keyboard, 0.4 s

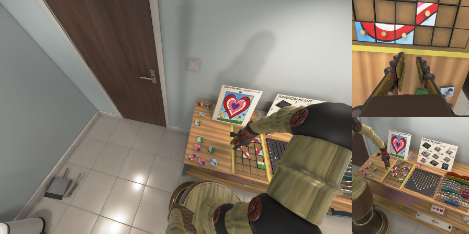R 438 850 313, 0 100 0, -13 0 -99, 27. Base. Camera 905, 0 83 56, 100 0 0

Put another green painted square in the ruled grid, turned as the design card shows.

> a79 s5 q33
